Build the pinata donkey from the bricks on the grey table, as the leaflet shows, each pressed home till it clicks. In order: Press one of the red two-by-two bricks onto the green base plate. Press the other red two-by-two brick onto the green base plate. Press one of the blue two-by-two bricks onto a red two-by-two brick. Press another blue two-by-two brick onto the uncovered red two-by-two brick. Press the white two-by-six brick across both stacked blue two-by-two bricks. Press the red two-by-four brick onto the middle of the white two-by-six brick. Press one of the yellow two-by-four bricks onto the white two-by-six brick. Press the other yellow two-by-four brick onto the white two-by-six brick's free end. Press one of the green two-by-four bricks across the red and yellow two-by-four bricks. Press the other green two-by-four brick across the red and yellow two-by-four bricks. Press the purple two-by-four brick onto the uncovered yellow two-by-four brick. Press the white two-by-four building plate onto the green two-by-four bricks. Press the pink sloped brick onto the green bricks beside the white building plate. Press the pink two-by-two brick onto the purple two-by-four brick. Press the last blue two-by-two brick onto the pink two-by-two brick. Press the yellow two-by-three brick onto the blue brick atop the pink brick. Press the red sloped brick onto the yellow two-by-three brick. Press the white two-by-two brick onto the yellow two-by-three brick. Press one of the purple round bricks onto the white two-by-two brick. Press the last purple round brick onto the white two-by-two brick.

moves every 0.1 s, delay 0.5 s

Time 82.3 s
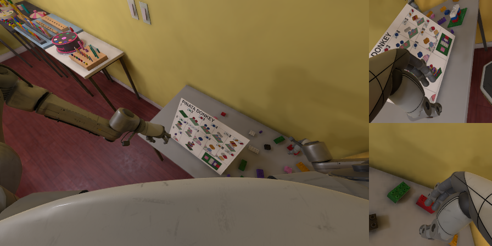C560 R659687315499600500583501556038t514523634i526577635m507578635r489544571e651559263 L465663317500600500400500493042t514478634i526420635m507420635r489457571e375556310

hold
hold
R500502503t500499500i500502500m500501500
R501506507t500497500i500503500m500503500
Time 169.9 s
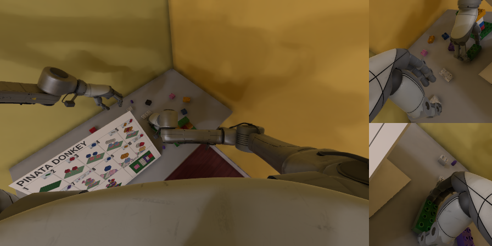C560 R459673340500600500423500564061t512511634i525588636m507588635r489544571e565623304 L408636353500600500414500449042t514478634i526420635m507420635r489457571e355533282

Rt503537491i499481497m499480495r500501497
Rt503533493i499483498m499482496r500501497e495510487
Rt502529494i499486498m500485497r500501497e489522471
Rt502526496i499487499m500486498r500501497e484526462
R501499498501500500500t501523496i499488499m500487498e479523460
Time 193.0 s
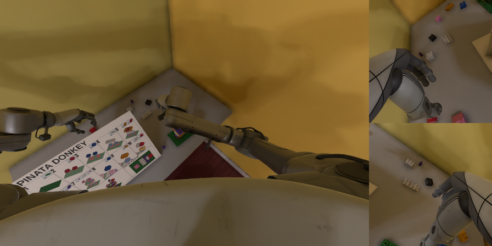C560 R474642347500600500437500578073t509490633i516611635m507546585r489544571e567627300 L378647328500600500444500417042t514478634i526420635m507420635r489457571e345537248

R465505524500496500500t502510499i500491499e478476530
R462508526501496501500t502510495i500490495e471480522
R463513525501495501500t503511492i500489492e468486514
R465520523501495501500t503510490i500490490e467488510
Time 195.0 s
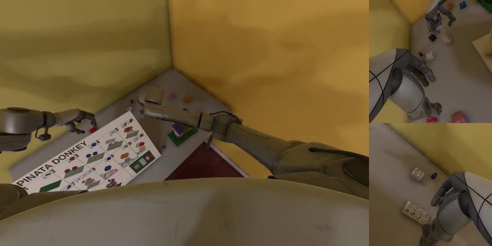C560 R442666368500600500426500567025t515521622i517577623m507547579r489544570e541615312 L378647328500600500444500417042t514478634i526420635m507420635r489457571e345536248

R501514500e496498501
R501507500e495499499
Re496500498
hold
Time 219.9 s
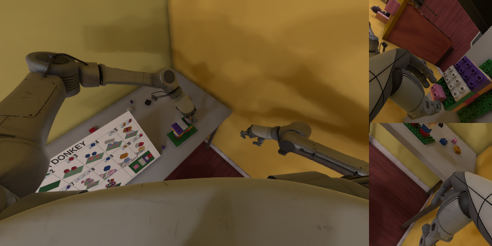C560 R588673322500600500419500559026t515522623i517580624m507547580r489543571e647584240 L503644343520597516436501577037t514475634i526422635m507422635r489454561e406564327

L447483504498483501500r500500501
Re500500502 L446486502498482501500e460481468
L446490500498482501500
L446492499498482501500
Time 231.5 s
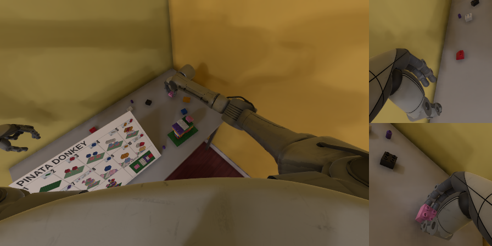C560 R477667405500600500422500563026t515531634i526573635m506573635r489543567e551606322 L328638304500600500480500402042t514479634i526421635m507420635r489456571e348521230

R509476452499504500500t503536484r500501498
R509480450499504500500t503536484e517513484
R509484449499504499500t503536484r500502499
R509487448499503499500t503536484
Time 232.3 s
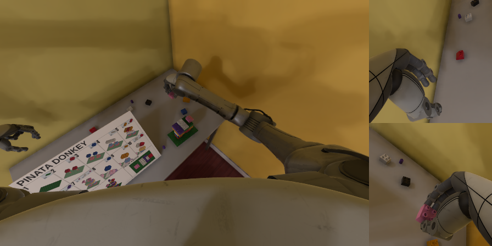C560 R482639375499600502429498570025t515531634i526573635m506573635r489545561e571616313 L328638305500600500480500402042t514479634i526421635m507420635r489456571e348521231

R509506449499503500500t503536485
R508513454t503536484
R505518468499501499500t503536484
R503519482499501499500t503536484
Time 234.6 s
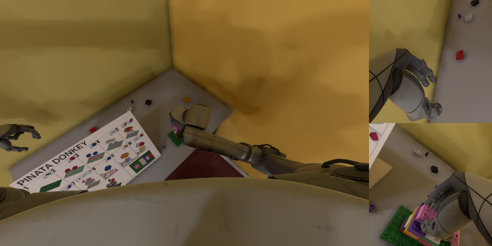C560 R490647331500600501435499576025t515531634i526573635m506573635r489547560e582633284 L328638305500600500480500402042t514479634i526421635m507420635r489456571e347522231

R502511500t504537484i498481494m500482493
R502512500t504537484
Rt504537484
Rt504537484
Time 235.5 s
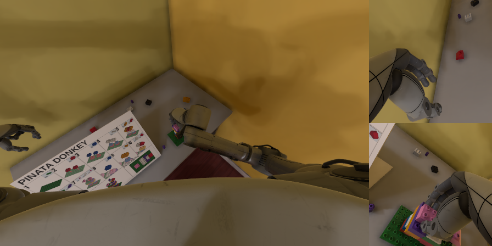C560 R490648332500600501436499576025t515531634i525572635m507572635r489547560e582633285 L328638305500600500480500402042t514479634i526421635m507420635r489456571e347522232

Ri499501500
Rt500500499m500501499
R501496498t500498500i500503500m500503500
R500489499t499492500i500507500m500507500r500499503
R501479502t499492500i501508500m500507500r500499505
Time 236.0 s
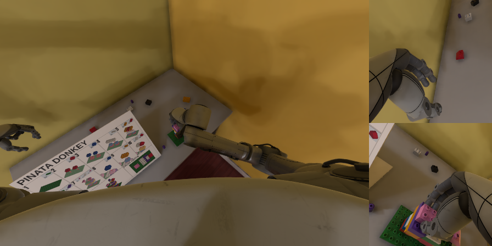C560 R490647332500600501436499577028t515529634i526573635m507573635r489547560e583632285 L328638305500600500480500402042t514479634i526421635m507420635r489456571e347522231

R504471511499502500500t499495500i501505500m500504500r500499506
R508469523499503499500i500501500r500499506
R512480536500504500500i500498500r500499505
R515495545500505500500r500498504
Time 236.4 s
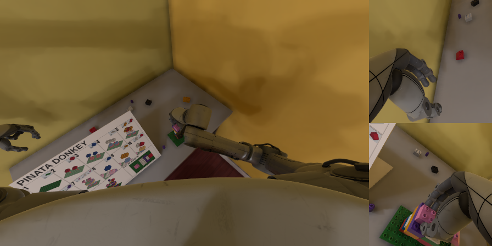C560 R490646331500600501435499576032t515528633i525575635m507575635r489547560e583632285 L328638305500600500480500402042t514479634i526421635m507420635r489456571e347521231

R516508548500505500500
R515515547501505500500r500499502
R514524544501505500500
R513530540501506501500
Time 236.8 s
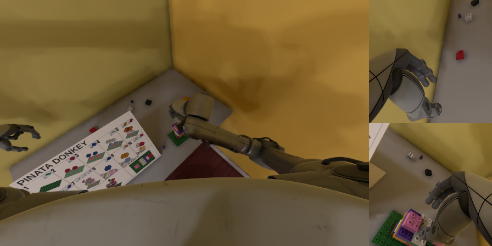C560 R492636336500600500437500577045t514521634i526582635m507581635r489545567e580629292 L328638305500600500480500402042t514479634i526421635m507420635r489456571e347521231

R511537532501505501500
R508541522501504500500
R505536512501503500500
R503528504501502500500
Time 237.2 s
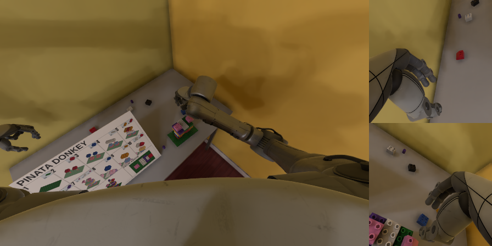C560 R497638356501600500442501582044t514521634i526580635m507581635r489543571e582625298 L328638305500600500480500402042t514479634i526421635m507420635r489456571e347521231

R502516499
hold
hold
hold
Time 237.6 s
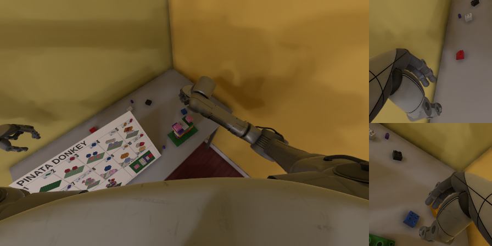C560 R501652370500600499448501586044t514521634i526580635m507581635r489543572e582625297 L328638305500600500480500402042t514479634i526421635m507420635r489456571e347521231

R497502501
R493506503
R491511503
R492515502
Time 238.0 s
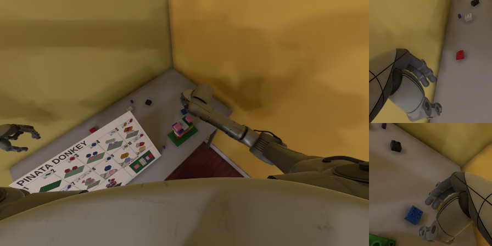C560 R502660372500600500450501586044t514521634i526580635m507581635r489543572e582627295 L328638305500600500480500402042t514479634i526421635m507420635r489456571e347521231

R496518501
R499519500e497503497
R500515499e498502498
R501510499e498502498
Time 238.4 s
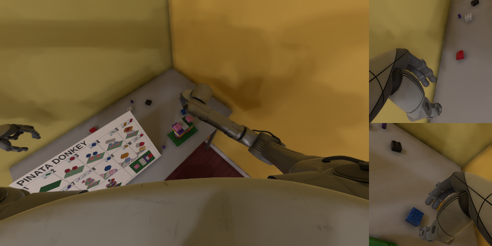C560 R500661372500600500450500586044t514521634i526580635m507581635r489543572e580627295 L328638305500600500480500402042t514479634i526421635m507420635r489456571e347521231

R501505499e498501499
Re499500500
hold
hold
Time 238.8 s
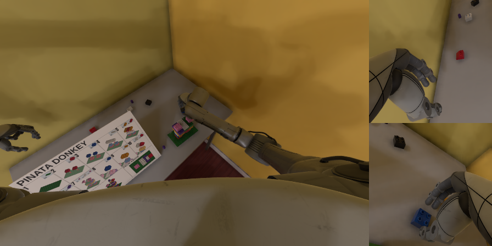C560 R498669373500600500450501586044t514521634i526580635m507581635r489543572e577628294 L328638305500600500480500402042t514479634i526421635m507420635r489456571e348521231

R501500499t500502500i500497500m499497500
R501501499t501506500i500494500m499494500
Rt501509500i500491500m500491500
R500500499t502510500i500490500m500489500
R500500499t501508500i500496500m500496500
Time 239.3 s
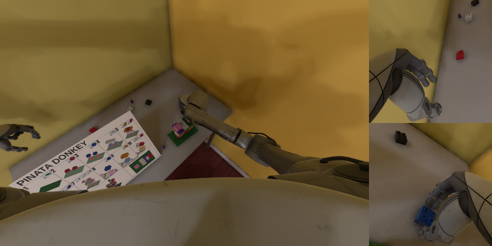C560 R498672373500600500450500586044t514521634i526580635m507581635r489543572e577629294 L328638305500600500480500402042t514479634i526421635m507420635r489456571e347521231

R501500499t500499500i499500500m500501500
Rt501514496i499494498m500495497r500500498
Rt503528490i498486495m499487494r500500497
Rt504537485i498481493m499482492r500500497
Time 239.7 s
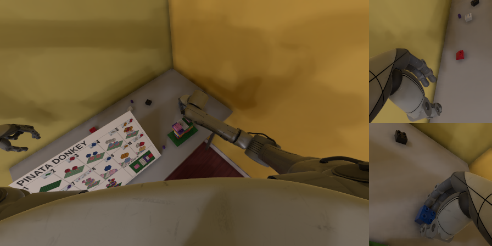C560 R498672373500600500450500586031t515527634i526573635m507574635r489543572e577629294 L328638305500600500480500402042t514479634i526421635m507420635r489456571e347521231

Rt504535486r500500497
R501493499t504536486i498480494m499482493r500500497
R501482499t504536485r500500497
R500468498t504536485i497481494r500500497
R500456494500499500500t504536485r500501497
R499449487500497500500t504536485r500501497
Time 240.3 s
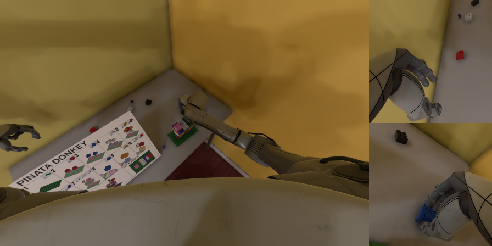C560 R498673373500600500450500586026t515530633i525571635m506572634r489543569e577629293 L328638305500600500480500402042t514479634i526421635m507420635r489456571e347521231

R497449478500496500500t503536485r500501497e506491511
R495453468500496500500t503536485e505494508
R493459460499495500500t503536485r500501498
R492466454499495500500t503536485
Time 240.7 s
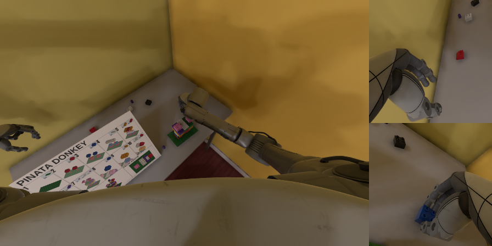C560 R498666373500600500450500586026t515530634i526571635m506571635r489543565e578628295 L328638305500600500480500402042t514479634i526421635m507420635r489456571e347521231

R491472450499495500500t503536485r499502499
R491482448499495500500t503536485
R490494447499496500500t503536485
R493507456499497500500t503536485
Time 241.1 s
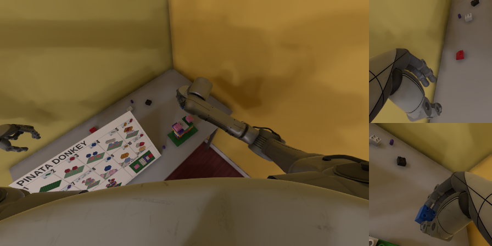C560 R496645364500600501446499584026t515530634i525571635m506571635r489545562e581625298 L328638305500600500480500402042t514479634i526421635m507420635r489456571e347521231

R496517473499497499500t502536485
R498518487t502536485
Rt502536485
R501502499500500501500t502536485
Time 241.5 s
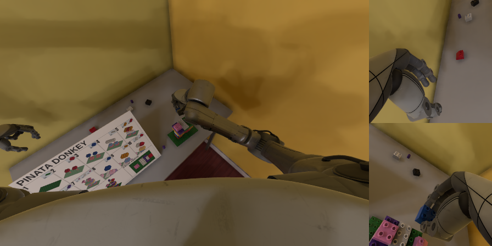C560 R492633344499600501440499580026t515530634i525571635m506571635r489547560e579627296 L328638305500600500480500402042t514479634i526421635m507420635r489456571e347521231

R501499499t502536485
Rt502536485
R501500498500499500500t502536485
R502503498500498501500t502536485
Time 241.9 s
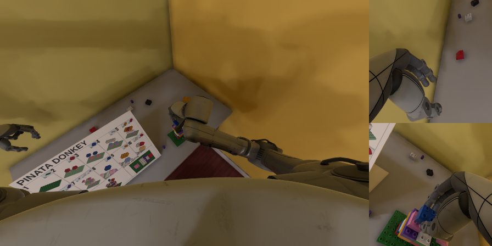C560 R490639332500600500437500578026t515530634i525571635m506571635r488547560e579631289 L328638305500600500480500402042t514479634i526421635m507420635r489456571e347521231

R502504499499497501500t501536485
R502505499t501536485
R501504499t501536485
Rt501536485
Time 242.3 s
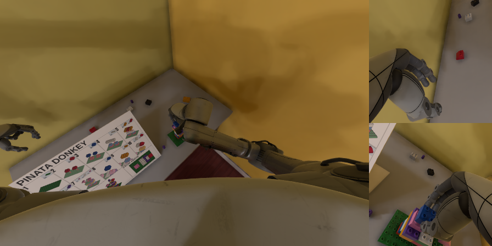C560 R490639332500600500437500578026t515530634i525571635m506571635r488547560e580631288 L328638305500600500480500402042t514479634i526421635m507420635r489456571e347521231

Rt501536485
Rt501536485i498480493
Rt501536485
R501502499t500536485
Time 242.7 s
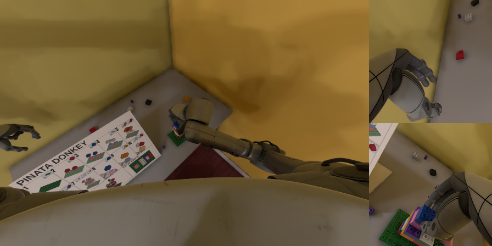C560 R490641331499600499435500576026t515530634i525571635m506571635r488547560e581631287 L328638305500600500480500402042t514479634i526421635m507420635r489456571e347521231

R501504499t500536485
R501506499t500536485m501483493
R501507499t500536485
R501508499t500536485i498481493
R501510499t500536485m499484494
R501511499t504536485m498483493
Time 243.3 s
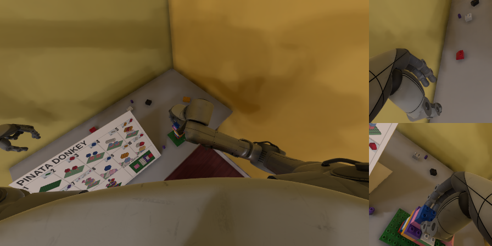C560 R490642331499600499435500576026t515530634i525571635m506571635r488547560e582631287 L328638305500600500480500402042t514479634i526421635m507420635r489456571e347521231

Rt504536485
Rt504536485
Rt504536485
Rt504536485i498482494
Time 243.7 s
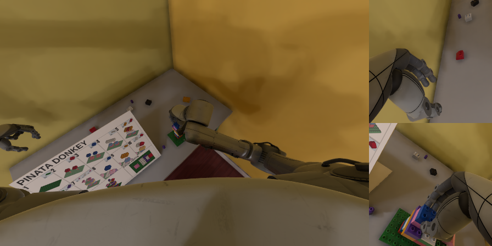C560 R490643332498600500435499576025t515530633i525571635m508571634r488547560e582632287 L328638305500600500480500402042t514479634i526421635m507420635r489456571e347522231

R502507499t502519494i499491497m500491497
R501500499t500500501i500499500m500499500
R501497498t500499500i500501500m500501500
R501497498
Rt500500499i500501500m500501500
hold
R501493499t499496500i500505500m500504500
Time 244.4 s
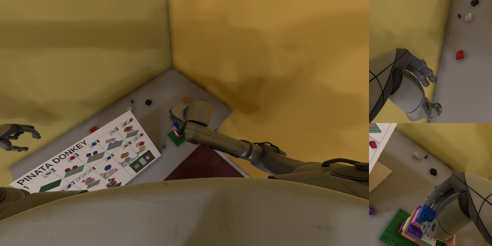C560 R490643332498600500435499576026t515529633i525571635m506571634r488547560e582632287 L328638305500600500480500402042t514479634i526421635m507420635r489456571e347522232

R501483500t499492500i500510500m500510500r500498505
R502474507500498500500t498490500i500512500m500513500r500499505
R505470520500495500500t498490501i500512501m500513501r501499506
R509474535500491500500m500507501r501499506
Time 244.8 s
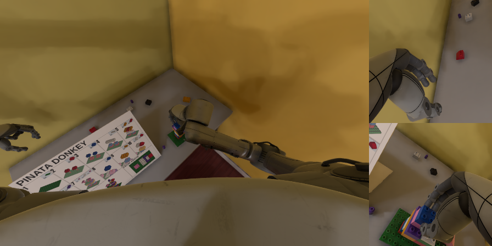C560 R490642331499600499435500576030t515526633i525573635m506573634r488547560e582632286 L328638305500600500480500402042t514479634i526421635m507420635r489456571e348521231

R511485546500489500500i500503500
R512496552500488500500t500499500r500498504
R512503553501487500500r500499502
R513507553501487500500
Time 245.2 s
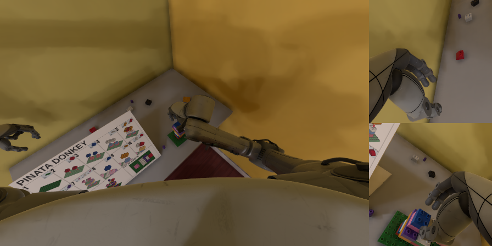C560 R490636332499600499434500575046t514520633i525582635m506582635r489545564e580630291 L328638305500600500480500402042t514479634i526421635m507420635r489456571e347521231

R513511552501486501500
R512515551501486501500
R512520550501486501500
R512524548501486500500
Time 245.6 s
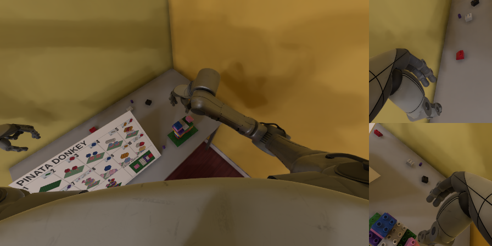C560 R494629350500600499423501564060t512513634i525588635m506589635r489544570e584620303 L328638305500600500480500402042t514479634i526421635m507420635r489456571e347521231

R511529546501487500500
R510534539501488500500
R508540531502489500500
R506540521502491500500
